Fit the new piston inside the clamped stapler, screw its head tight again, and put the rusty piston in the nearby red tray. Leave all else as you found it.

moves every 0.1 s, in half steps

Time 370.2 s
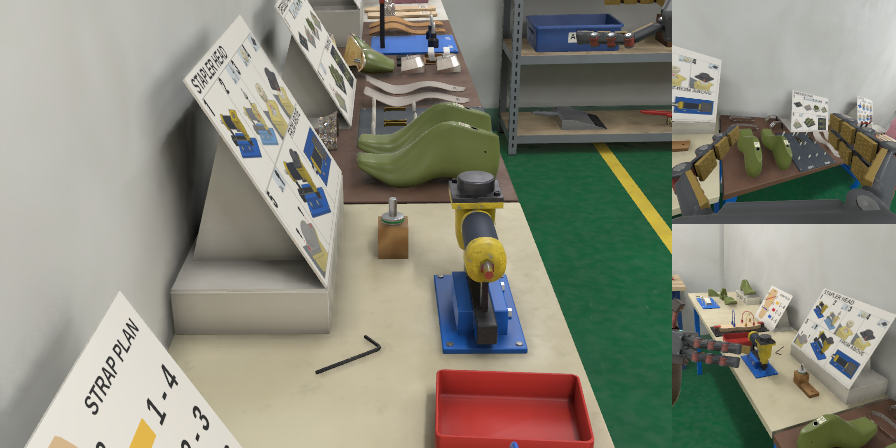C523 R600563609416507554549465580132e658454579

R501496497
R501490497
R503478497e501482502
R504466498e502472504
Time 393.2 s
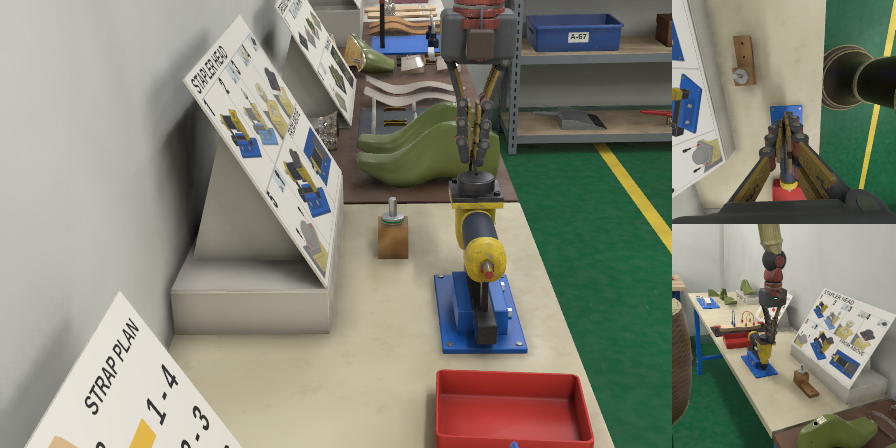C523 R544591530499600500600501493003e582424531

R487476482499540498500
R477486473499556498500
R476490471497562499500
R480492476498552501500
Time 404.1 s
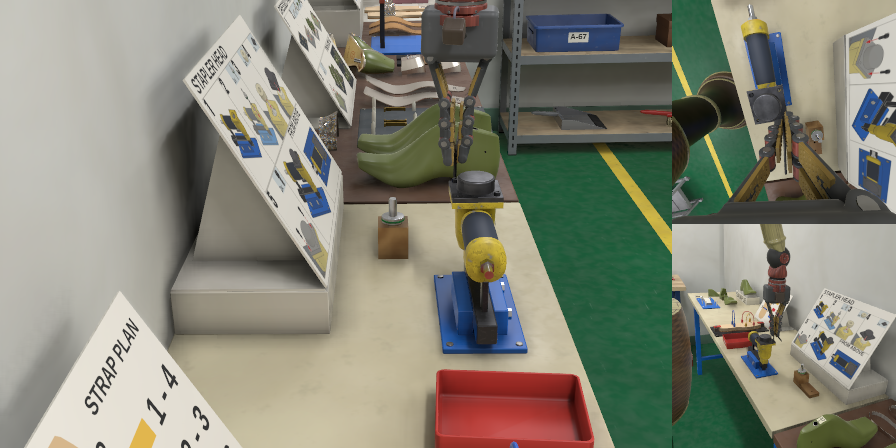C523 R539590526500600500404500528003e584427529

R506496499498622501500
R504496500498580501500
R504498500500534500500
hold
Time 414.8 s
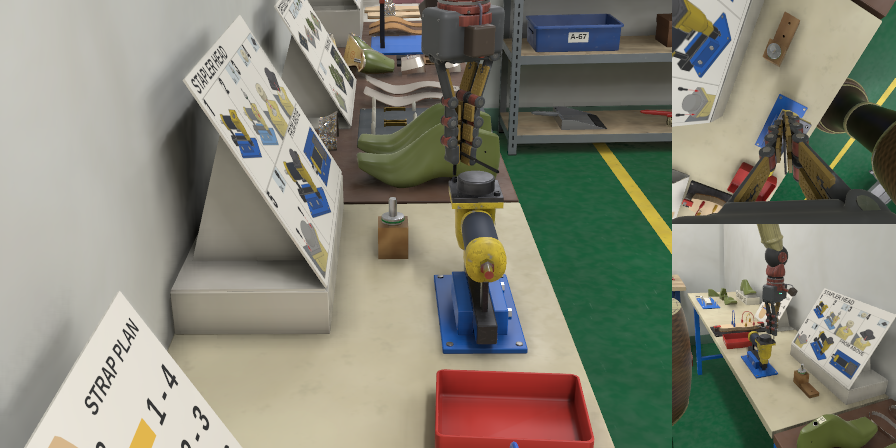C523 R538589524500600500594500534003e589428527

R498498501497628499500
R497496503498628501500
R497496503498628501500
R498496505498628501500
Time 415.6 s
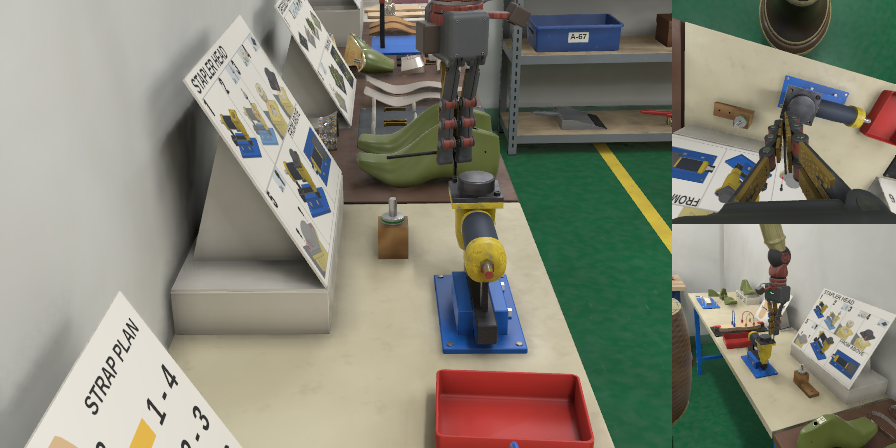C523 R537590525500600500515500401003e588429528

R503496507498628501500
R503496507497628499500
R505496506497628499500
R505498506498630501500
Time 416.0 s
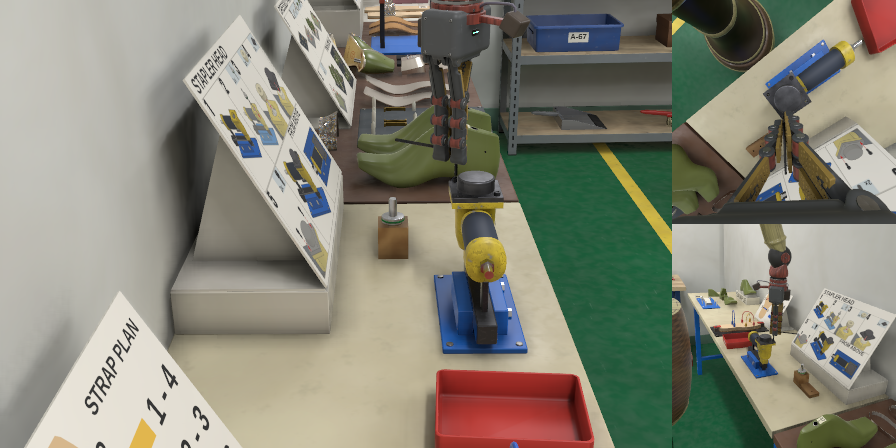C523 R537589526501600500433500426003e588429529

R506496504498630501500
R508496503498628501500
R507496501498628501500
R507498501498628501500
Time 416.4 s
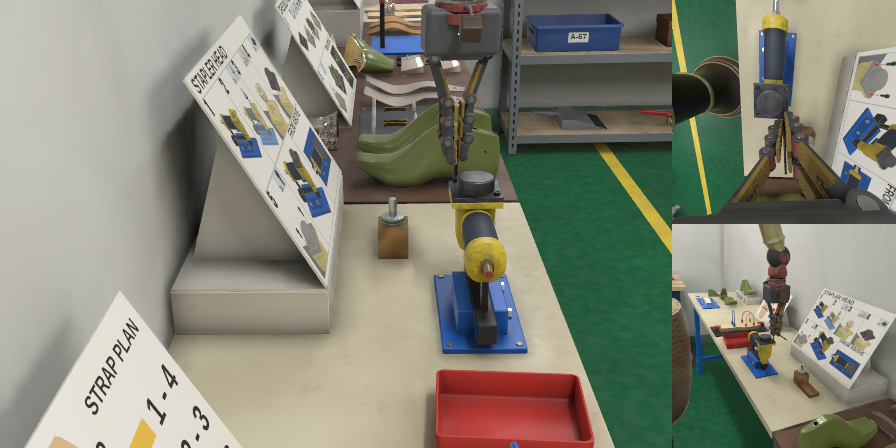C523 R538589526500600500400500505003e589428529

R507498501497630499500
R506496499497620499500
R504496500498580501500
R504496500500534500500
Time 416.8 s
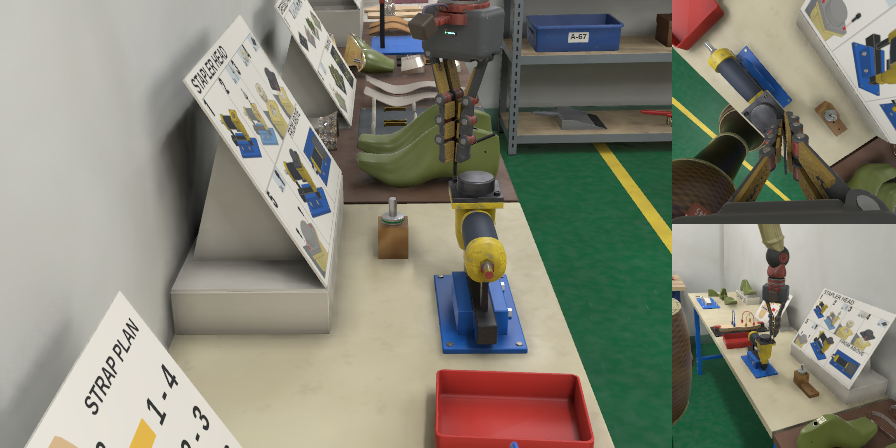C523 R539589526500600500426500567003e589428529

hold
hold
hold
R501504502
R501510502
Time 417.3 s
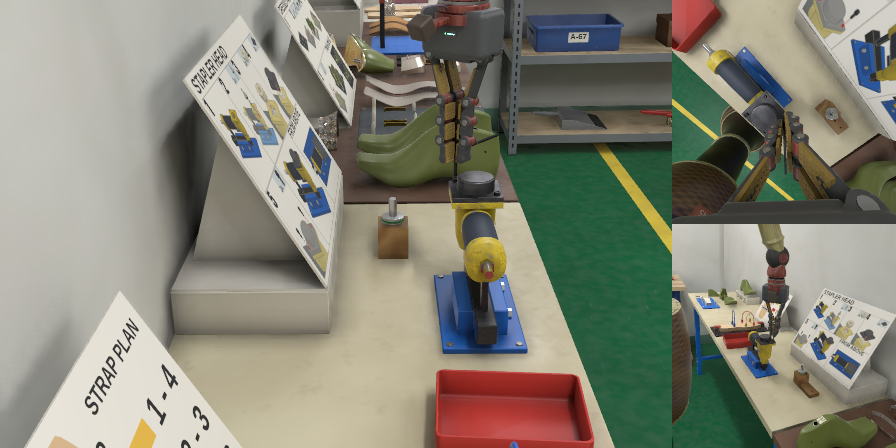C523 R539590526500600500426500568003e589428529

R501510502
hold
hold
R500498504501452502500
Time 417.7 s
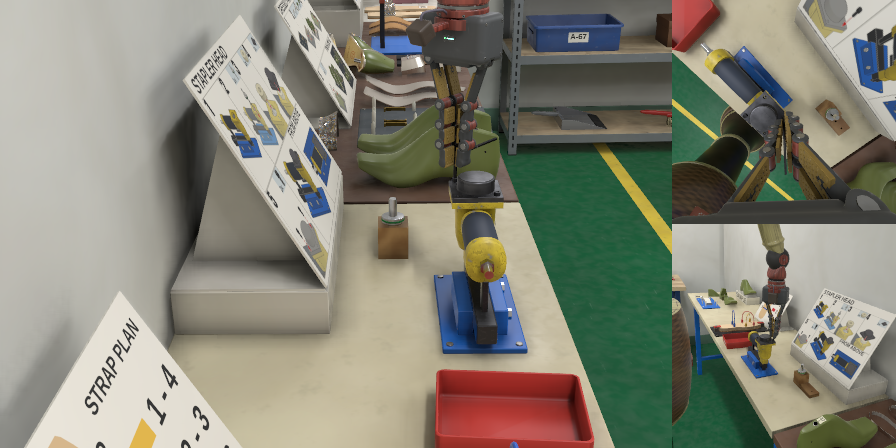C523 R539591526500600500425500567003e588429529

R500496504501402502500
R498496505503374501500
R497496503503372501500
R496496502502372499500
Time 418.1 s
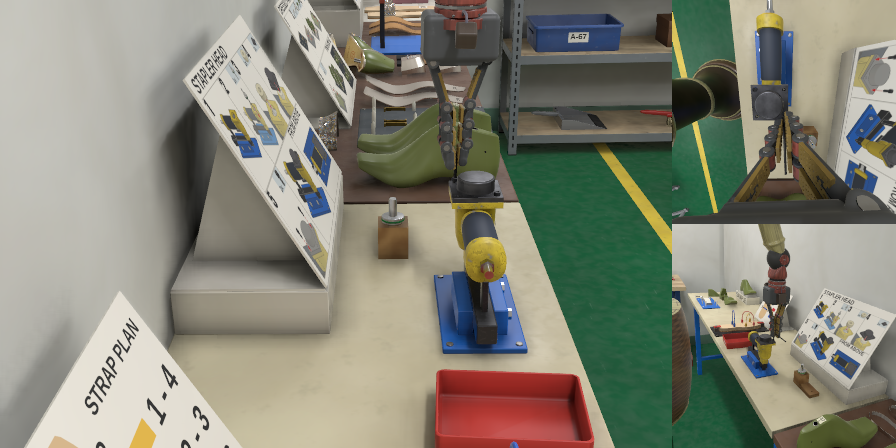C523 R538591526500600500401500489003e588430529

R498496501502372499500
R498496501503372501500
R500496500501370502500
R499496498500370500500
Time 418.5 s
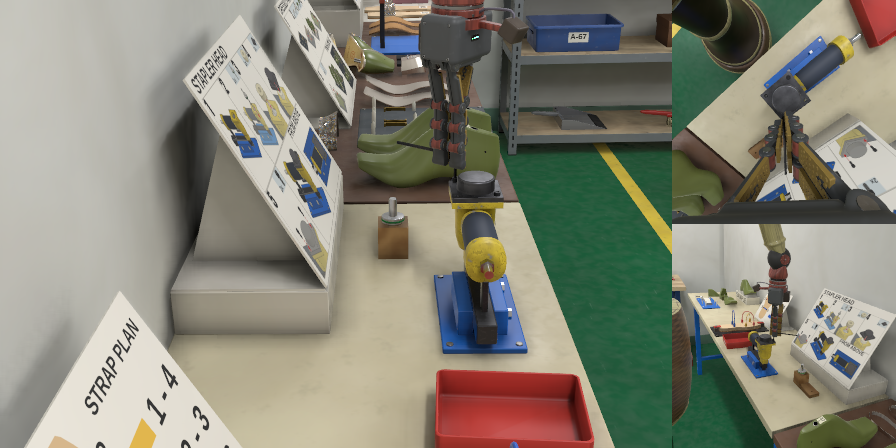C523 R537591525500600500446500416003e588430529

R499496498502372499500
R501496497503372501500
R503496497503372501500
R504496498503372501500
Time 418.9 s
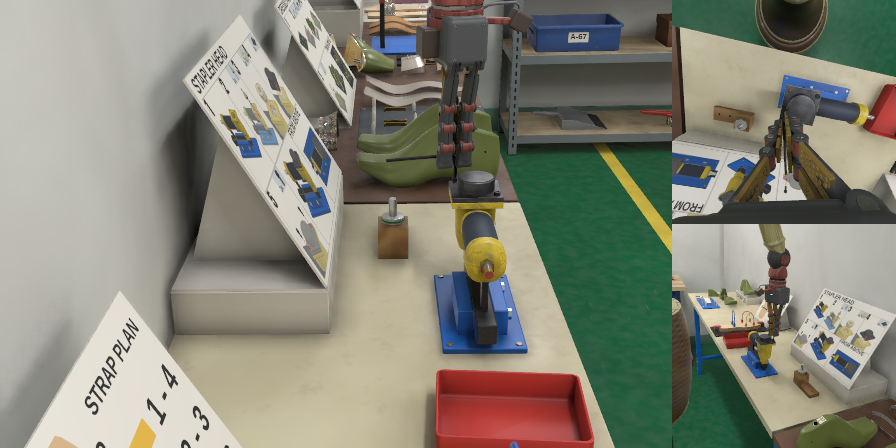C523 R537591524500600500531500405003e588430528

R504496498502372499500
R506496499502372499500
R506496499502372499500
R507496501503370501500
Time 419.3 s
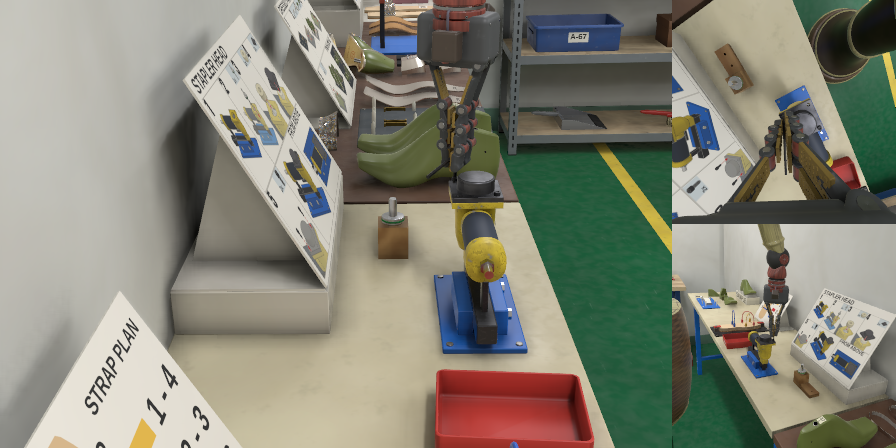C523 R538591524501600500593500463003e588430528

R507496501503370501500
R508494503503372501500
R506494504503372501500
R507496506502372499500
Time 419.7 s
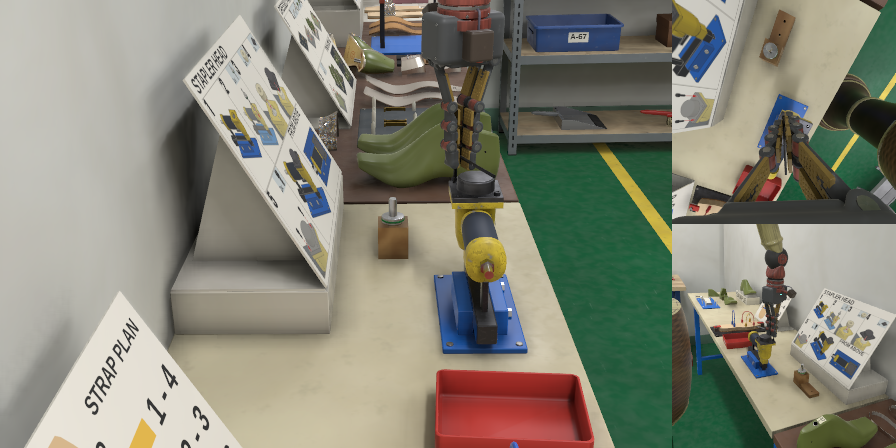C523 R539591524500600500587500549003e589429528

R505496506502372499500
R505496506503372501500
R503494507503380501500
R502490505501420502500
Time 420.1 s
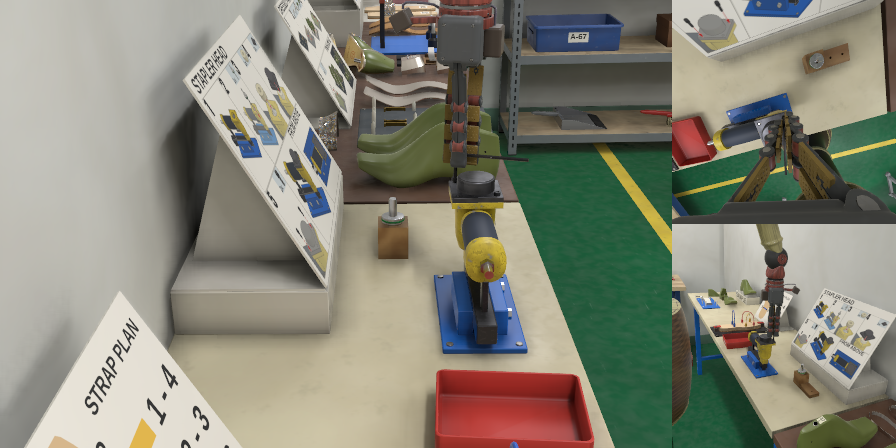C523 R539591524500600500522500598003e589429528

R502486504500474500500
R501488502501544502500
R502492499500594500500
R500496496498622501500
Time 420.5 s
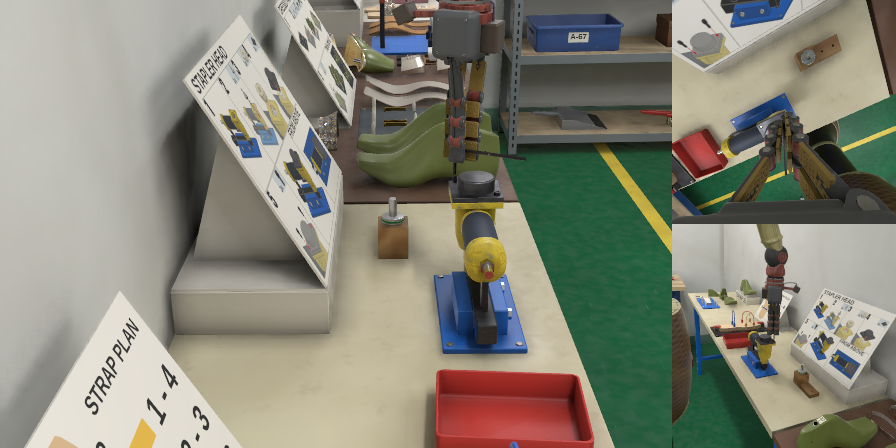C523 R539589524500600501554500584003e590428528

R498498496497628499500
R499498498497630499500
R498498501498628501500
R496496502498628501500
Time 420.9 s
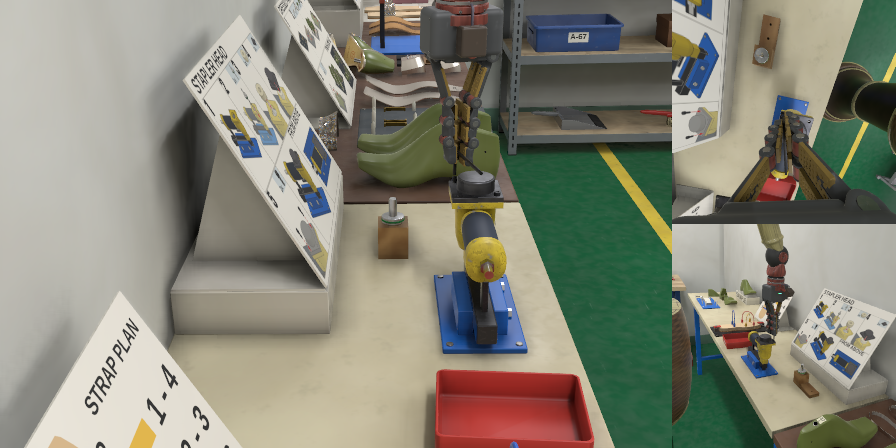C523 R538589524500600501599500511003e590429527

R497496503498628501500
R497496503497630499500
R498496505497630499500
R498496505498628501500
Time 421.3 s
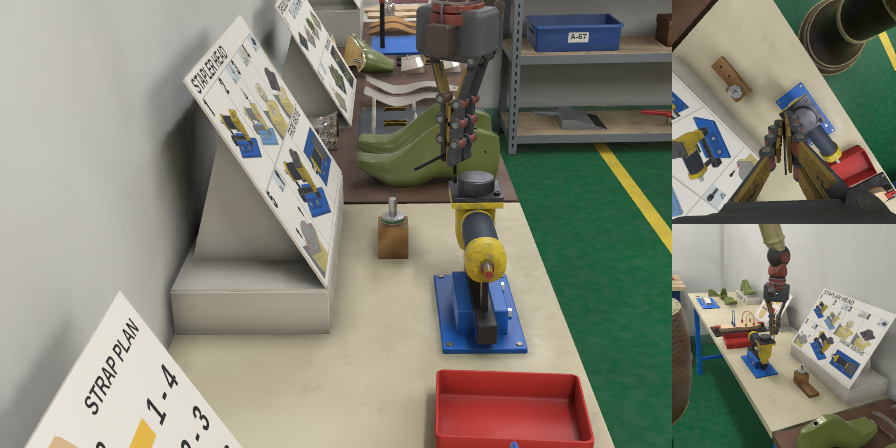C523 R537589524501600500571500430003e589429528

R501498506498628501500
R502498505498628501500
R503496507497630499500
R501496508498630501500
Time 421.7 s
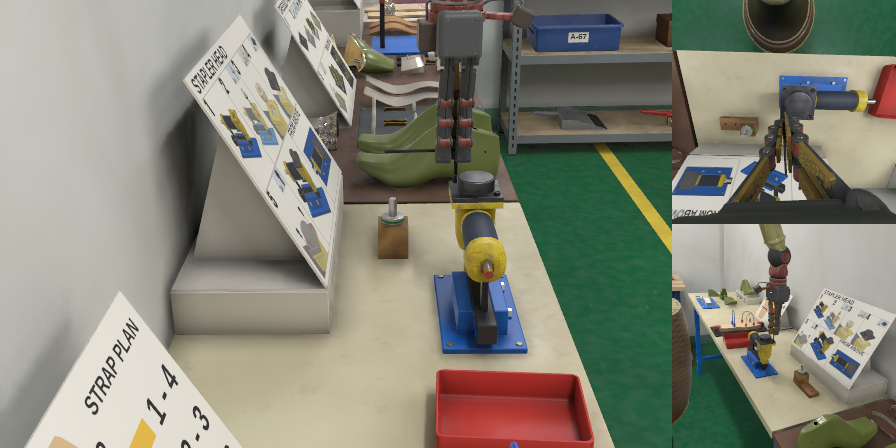C523 R537589525501600500491500400003e589429528

R503496507498630501500
R505498506498628501500
R507496506498628501500
R506496504498628501500
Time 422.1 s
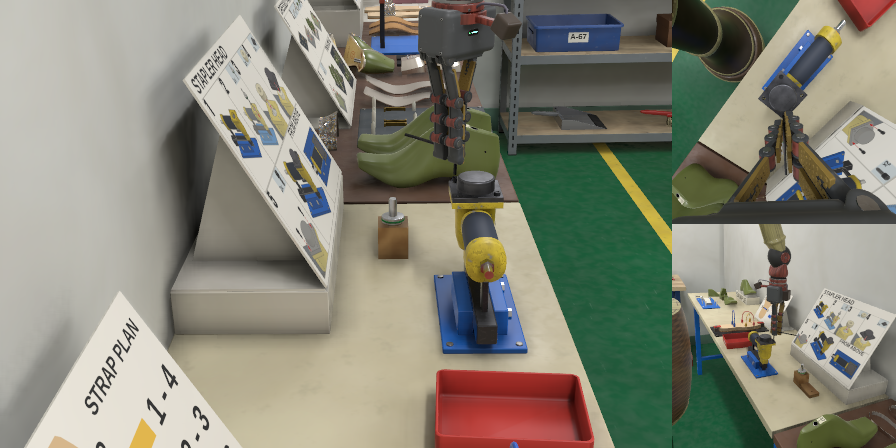C523 R537589526500600500417500444003e590429529

R508496503498630501500
R508498503497630499500
R507498501497628499500
R506496499498628501500
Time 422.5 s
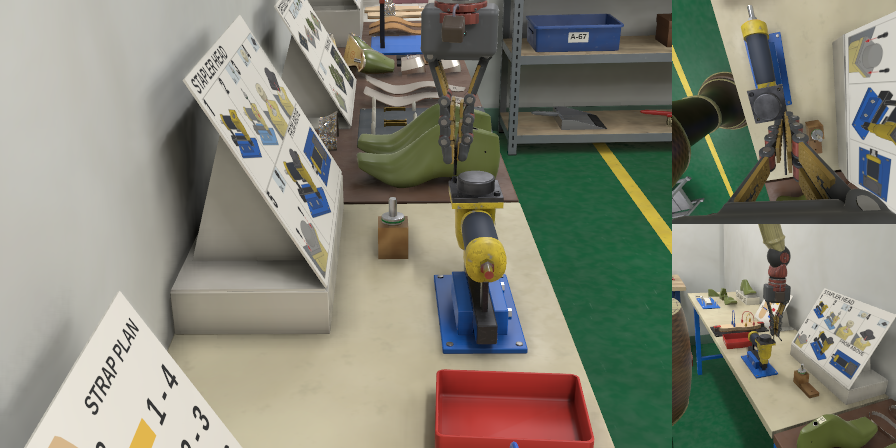C523 R538589526500600500404501529003e590429529

R506496499498620501500
R506496499498580501500
R503496501500534500500
hold
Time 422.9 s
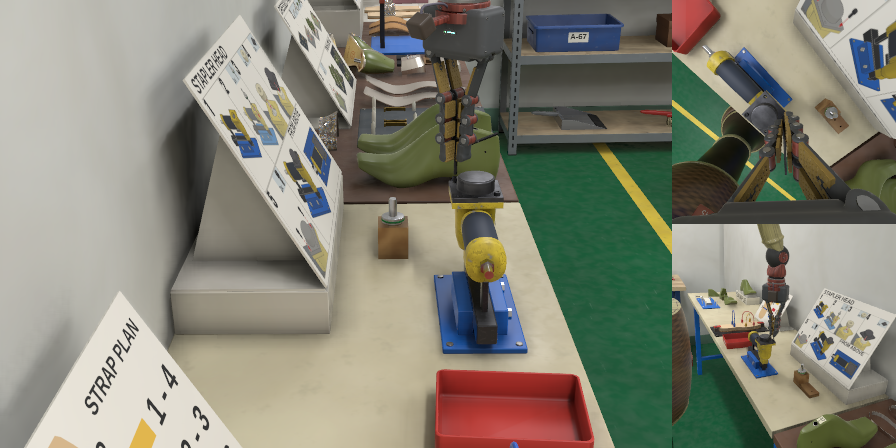C523 R539589526500600500427500569003e591429529

hold
hold
R503504503
R505510502
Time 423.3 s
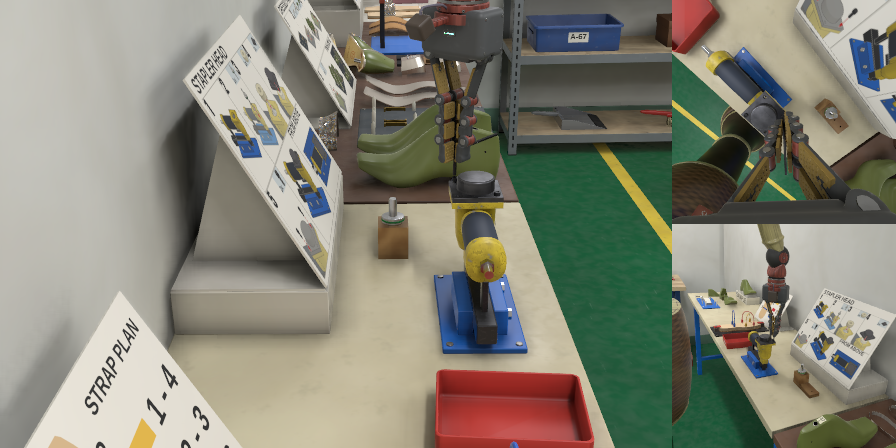C523 R539590526500600500427500569003e590429529

R505510502498502501500
R503504501
R503504501500500500500
hold
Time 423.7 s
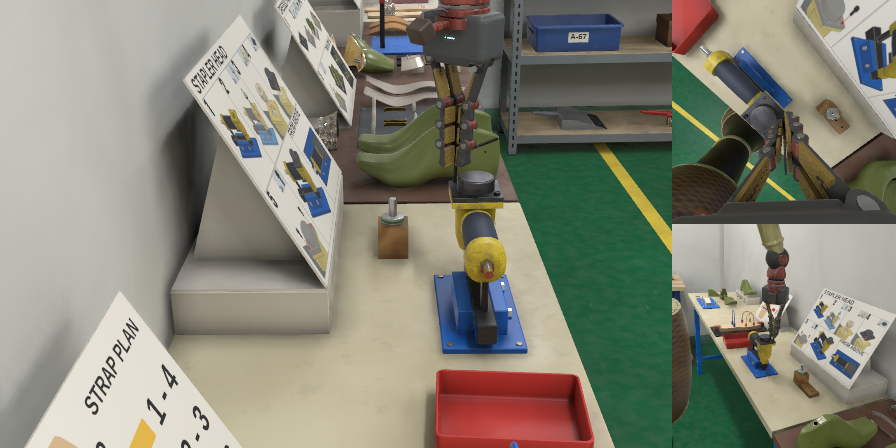C523 R539591526500600500428500569003e590430529

hold
hold
hold
R502498504500452500500
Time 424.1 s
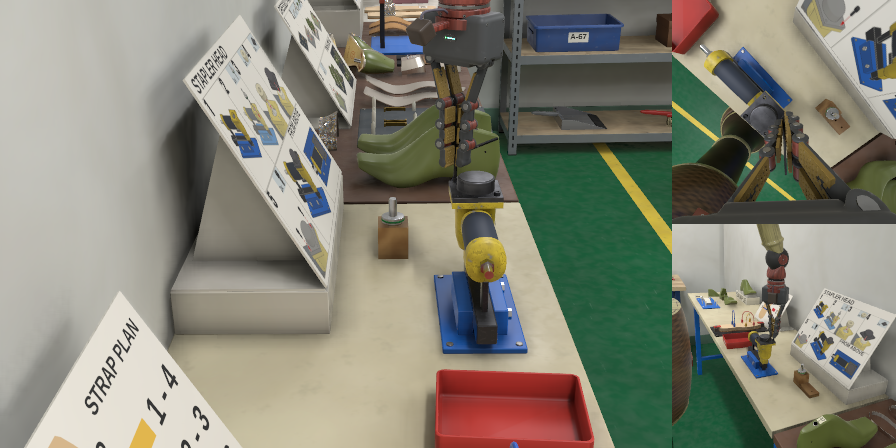C523 R539591526500600500427500568003e590430529

R500496504500404500500
R498496505502376499500
R499496503503374501500
R498496501503372501500
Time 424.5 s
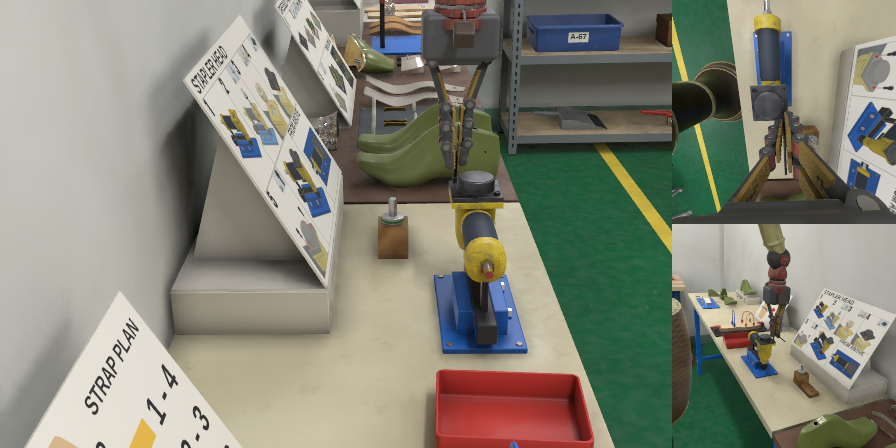C523 R538591526500600500400500491003e589430529

R498496501503372501500
R498496501502372499500
R499496498502372499500
R499496498502374499500
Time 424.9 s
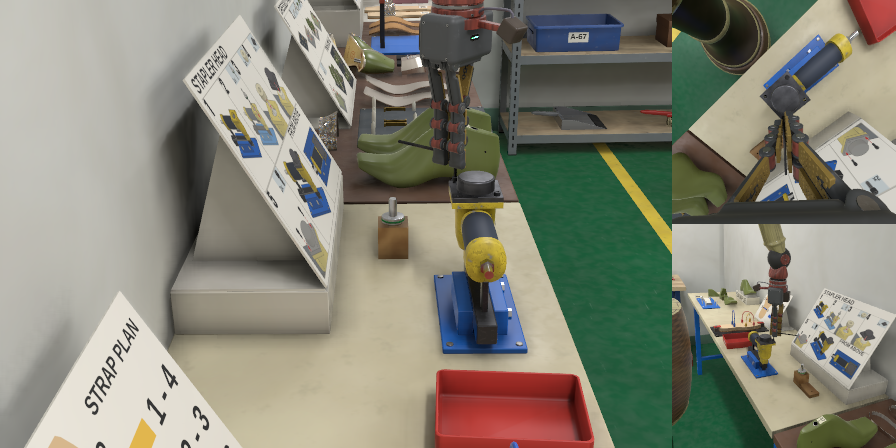C523 R537591525500600500443500418003e589430529

R501496497502374499500
R503496497500374500500
R503496497502372499500
R505496498502372499500
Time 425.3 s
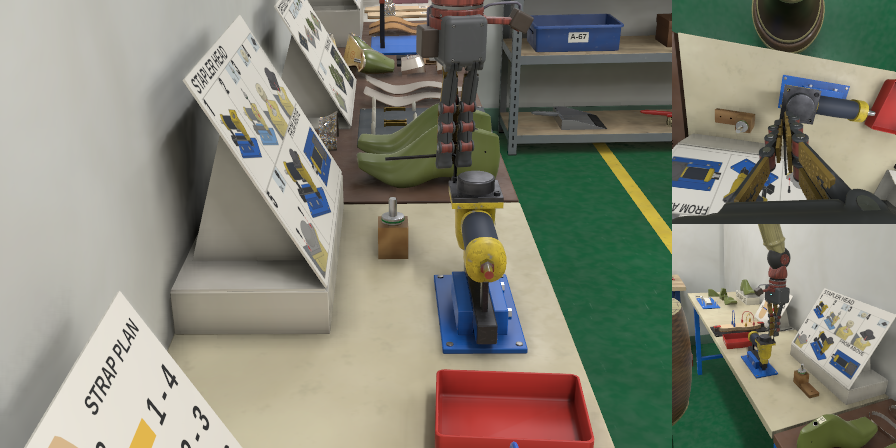C523 R537591524500600500527500404003e589430528

R505496498502372499500
R506496499502374499500
R506496499502374499500
R507496501502374499500
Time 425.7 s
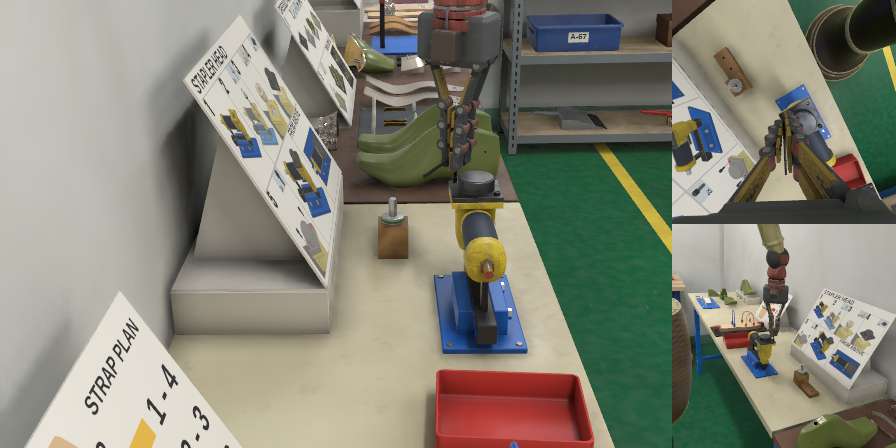C523 R538591524500600500591500458003e589430528

R507496501502372499500
R508496503503372501500
R508496503503372501500
R508496503502374499500
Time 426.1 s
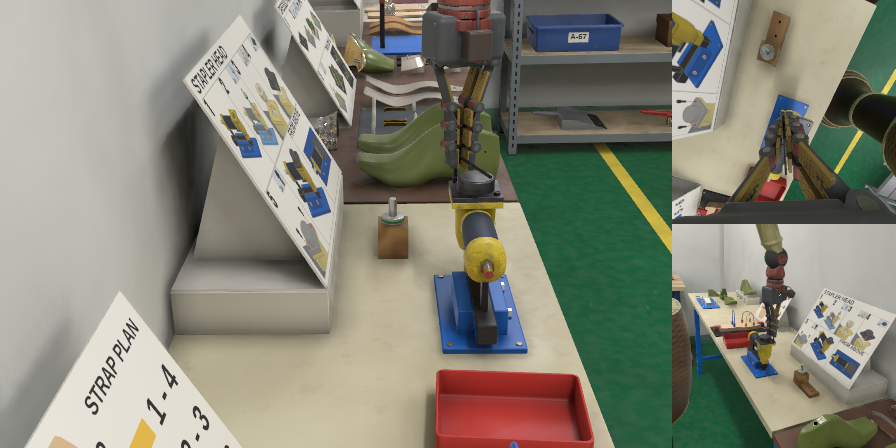C523 R539591524500600500590500543003e590430528

R507494506502378499500
R506488504502398499500
R504484505501426502500
R503486503500460500500
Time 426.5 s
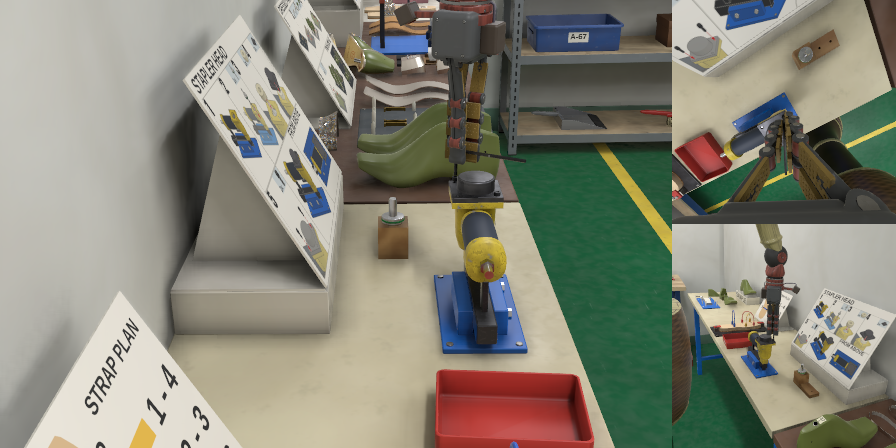C523 R539589524500600500547500588003e591429528

R502492504500484500500
hold
hold
hold
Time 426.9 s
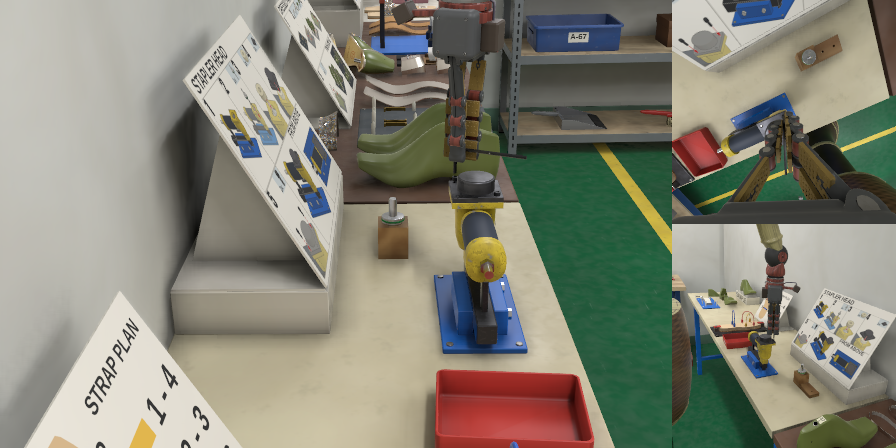C523 R539589524500600500544500590003e591429528

R504488500500512500500
R506480499500526500500
R505482498498550501500
R507490497498574501500
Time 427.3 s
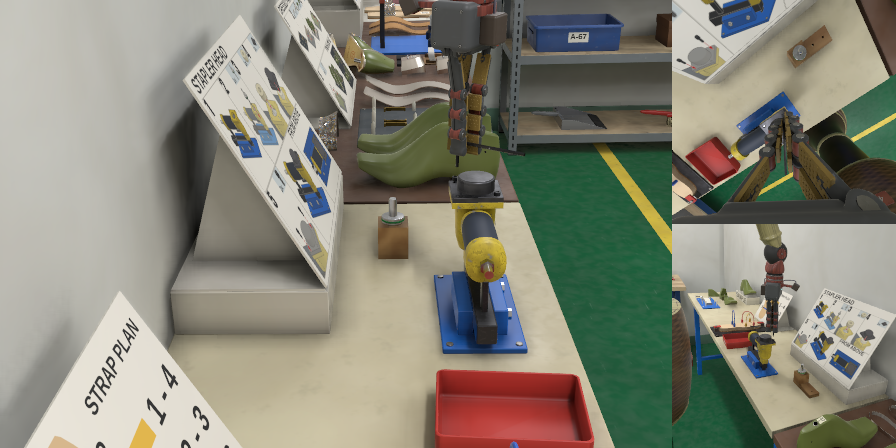C523 R540587524500600500564500577003e593427528

R508496494498596501500
R510498493497608499500
R512498492497614499500
R510496493497616499500
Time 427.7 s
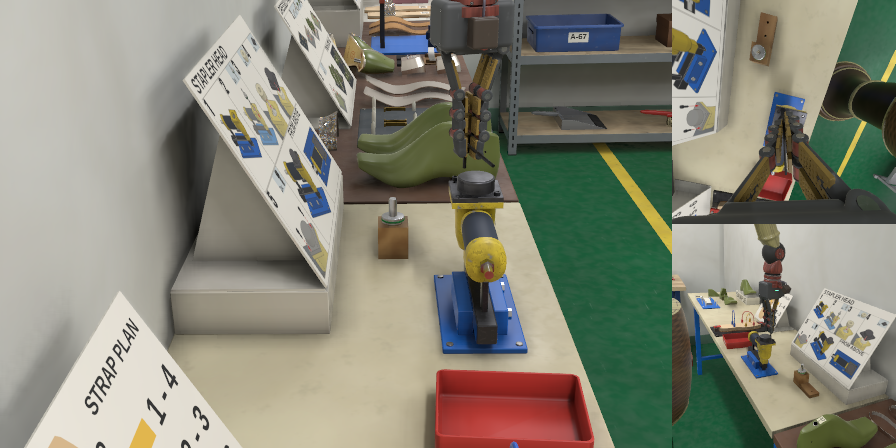C523 R541587522500600500599500513003e594427527

R510496493498616501500
R510496493498618501500
R512498492497618499500
R510496493497616499500
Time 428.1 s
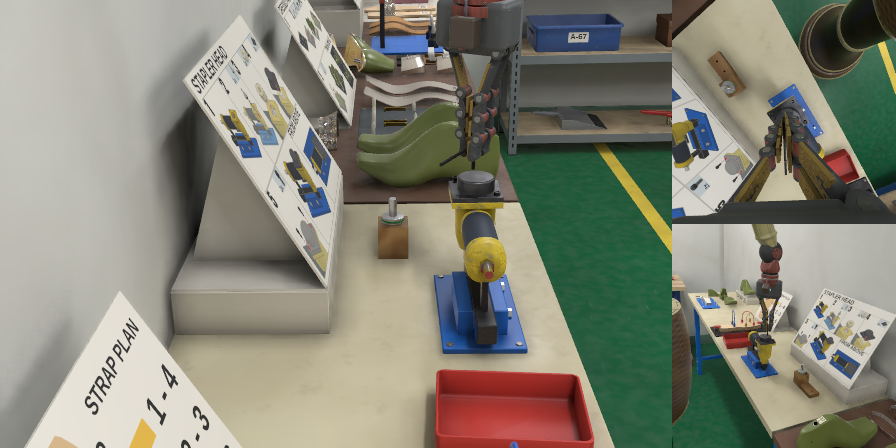C523 R543587520500600500578500438003e595426526

R510498493497616499500
R510496493498618501500
R510496493498618501500
R510496493497616499500
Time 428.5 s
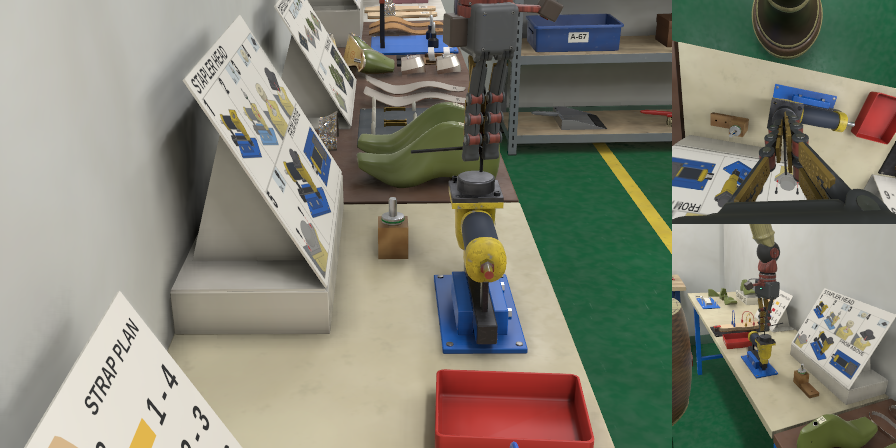C523 R545587519500600500509500400003e595426525

R509496491497616499500
R510498493497618499500
R510498493498618501500
R510498493498616501500
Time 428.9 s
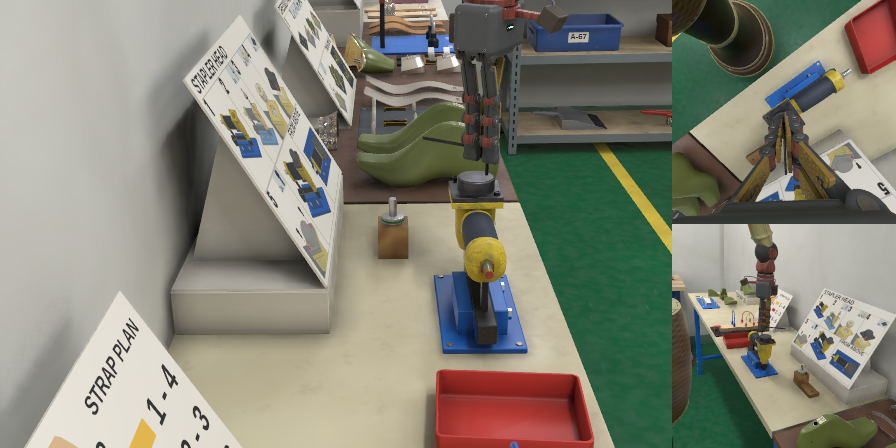C523 R546587517500600500435500424003e596426524

R510496493498616501500
R512496492497616499500
R512500492497618499500
R510504493497614499500
